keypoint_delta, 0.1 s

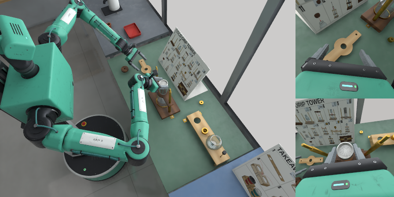R 12 973 653, 67 64 37, 48 0 -88, 55. L -143 1156 959, 65 68 -35, -48 0 -88, 104. Base. Camera 1215, -7 87 49, 100 8 0

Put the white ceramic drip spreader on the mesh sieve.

R500500500505502492495502508 L502502498502501501501501501 B500500500
